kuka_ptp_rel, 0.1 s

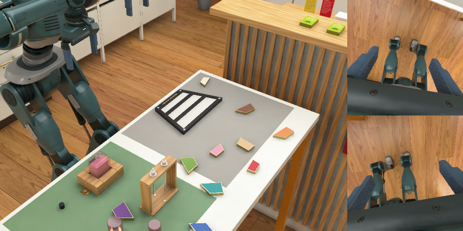R joints 120 49 -95 115 -65 98 -113, 374 -183 239, 0 0 -100, 0 -100 0, 110. L joints 130 25 -100 90 126 -98 62, 415 83 320, 0 0 -100, -4 -100 0, 87. Torso joints 396. Base. Camera 1217 -1051 911, -40 68 -61, 87 50 0

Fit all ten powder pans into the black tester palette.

L: PTP_REL {A1 -2.63, A2 0.81, A3 -0.09, A4 -0.43, A5 -2.58, A6 0.58, A7 -6.48}
L: GRIP(47.2)
